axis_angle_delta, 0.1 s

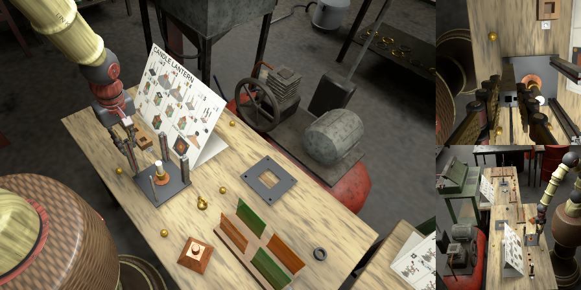R 386 63 212, 0 -1 -100, 98 -20 0, 21. Camera 139 -424 863, 51 34 -79, 61 -79 6

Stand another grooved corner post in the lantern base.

position: 0.0 0.0 -3.9; rotation: 0.36 -0.93 -0.01 0.2; gripper: 1.2
